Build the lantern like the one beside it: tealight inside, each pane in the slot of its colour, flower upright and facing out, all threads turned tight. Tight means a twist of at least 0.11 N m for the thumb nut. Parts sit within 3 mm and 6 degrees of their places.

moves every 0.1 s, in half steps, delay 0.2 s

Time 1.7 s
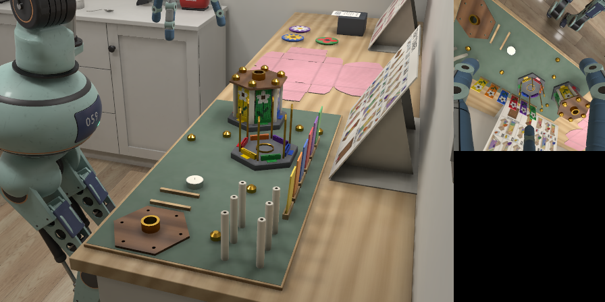C528 R477571527500600500524500597142t500418647i571541647m429541647e412485580

hold
B501498499
B503493497
B506486495
B509479493
B512474491
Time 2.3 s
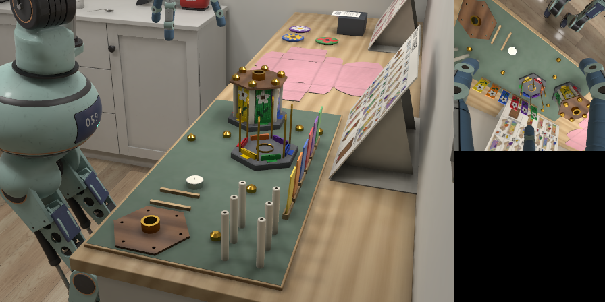C528 R477571525500600500524501597142t500418647i571541647m429541647e412485578

B514470489
B515467487
B515466487
B515467488
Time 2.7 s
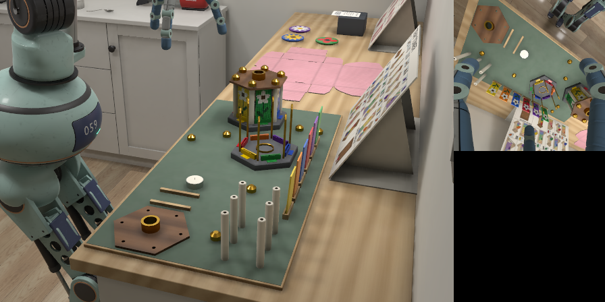C528 R477571507500600500528500596142t500418647i571541647m429541647e414485562

B515468488
B513471489
B510476491
B508482493
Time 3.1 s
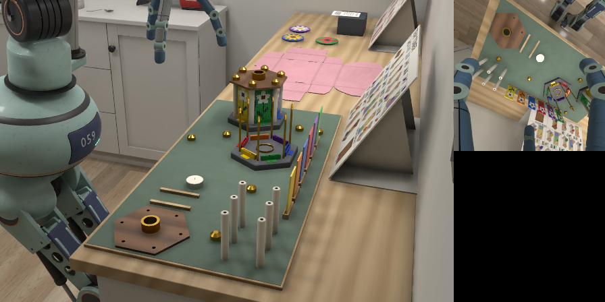C528 R477571491500600500531500595142t500418647i571541647m429541647e415485550

B505489496
hold
hold
hold
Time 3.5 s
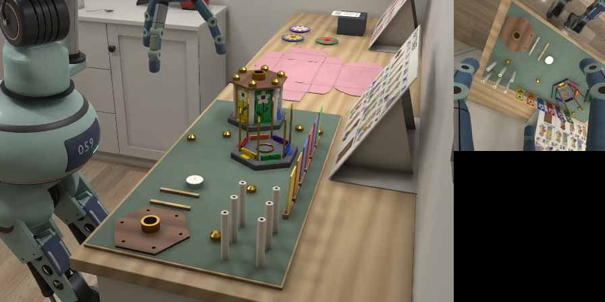C528 R477571482500600500532500595142t500418647i571541647m429541647e416485540

hold
hold
R503508508t500505500i495497500m505497500
R503516519t500512500i490494500m510494500
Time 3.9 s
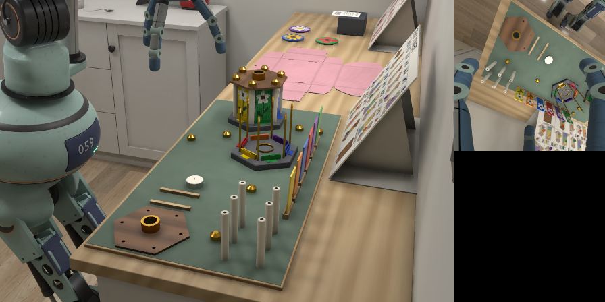C528 R477571483500600500532500595142t500418647i571541647m429541647e416485541

R502518522t500511500i490494500m510494500
R503520519t500509499i491495499m509495499
R503522519500498500500t500506500i491495500m509495500
R506522520t500505500i490495500m510495500
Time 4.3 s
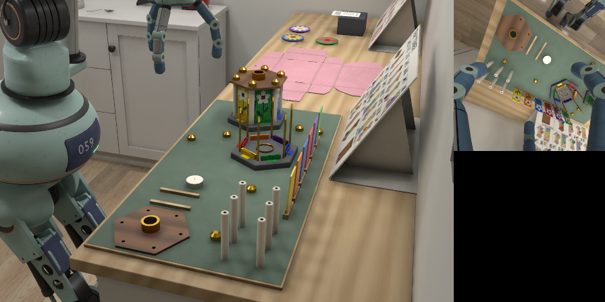C528 R477574486500600500532500595123t500430647i560535647m440535647e416485541

R503522519t500506500i490494500m510494500
R503524517t500507500i490494500m510494500
R503524517502498499500t500508500i490494500m510494500
R503526517t500508500i490494500m510494500
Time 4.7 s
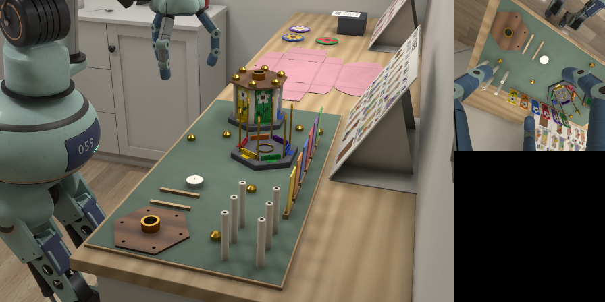C528 R478579490499600500532500595100t500438647i548528647m452528647e416484542

R501526516t500508500i490494500m510494500
R502526515t500509500i490494500m510494500
R502526515t500509500i495497500m505497500
R503526512t500511500i495497500m505497500
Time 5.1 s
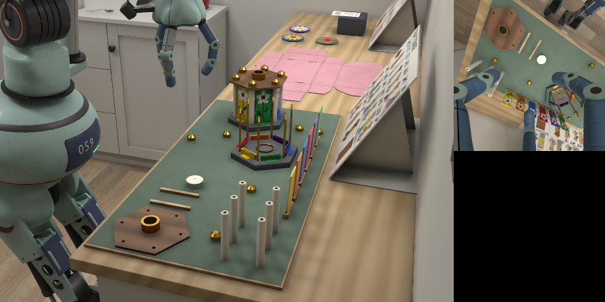C528 R479585494500600500531500595075t500448647i536521647m464521647e417485542

R502528511t500512500
R502528511t500502500i496498499m504498499
R502528511t500510497i485491495m515491495
R502528511t500504499i495497499m505497499
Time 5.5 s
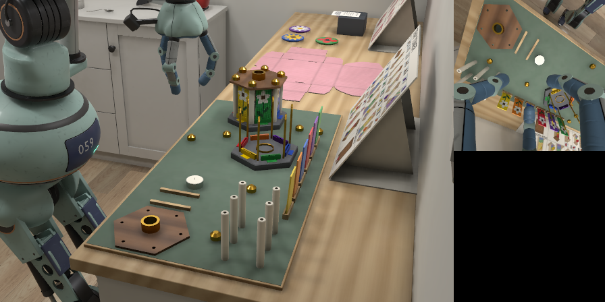C528 R479591497500600500531500595056t500462647i530517647m470517647e419485541

R502528511t500513497i489493496m511494496
R501528509t500500501i507504502m493504502
R500528507
R502528506t500495502
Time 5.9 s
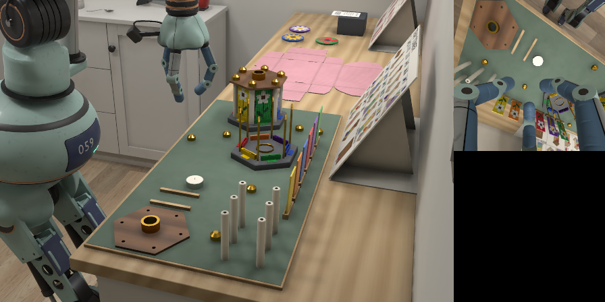C528 R480597499500600500531500595034t500471645i520511644m480512644e420486541

R503530508
R503530508
R502528506
R500524504
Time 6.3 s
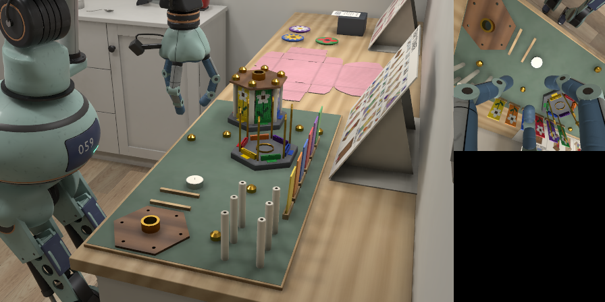C528 R480603500500600500531500595050t500466647i529516646m472516646e423487539

R499514503
hold
hold
hold
